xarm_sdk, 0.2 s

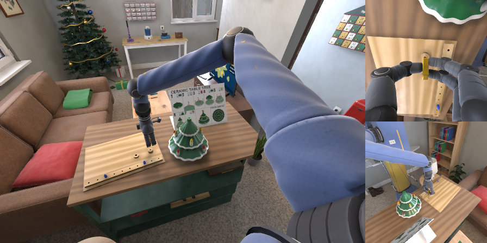R 776 -89 103, 0 0 -100, -100 -1 0, 7, tips 0 -17 158, 15 13 160, -15 13 159. Camera 137 -37 783, 70 -29 -65, -38 -92 0
arm.set_servo_cartesian([775.8, -89.1, 103.1, 179.9, -0.1, -89.3])
arm.set_gripper_position(42)
arm.move_thumb(0.0, -17.0, 157.9)
arm.move_index(15.2, 12.6, 159.6)
arm.move_middle(-15.2, 13.3, 159.4)

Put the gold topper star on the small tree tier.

arm.set_servo_cartesian([769.7, -111.8, 140.8, 179.9, -0.1, -90.9])
arm.set_gripper_position(0)
arm.move_thumb(0.0, -12.1, 155.2)
arm.move_index(15.2, 8.0, 157.6)
arm.move_middle(-15.2, 8.8, 157.4)
